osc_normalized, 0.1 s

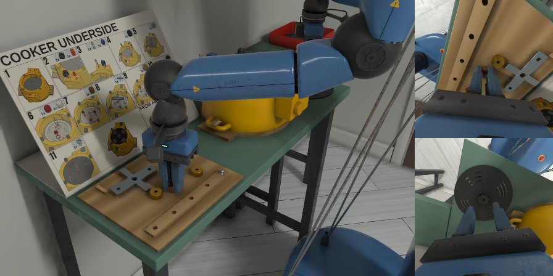R 320 -292 75, 0 0 -100, -34 94 0, 42. L 427 321 16, 0 0 -100, 100 8 0, 14. Base. Camera 88 840 520, 38 -75 -54, -89 -45 0

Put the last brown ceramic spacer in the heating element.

[0.000, 0.000, 0.000, 0.000, 0.000, 0.000, 0.11, -0.002, -0.025, 0.061, -0.001, 0.002, -0.007, 0.99, 0.000, 0.000, 0.000]
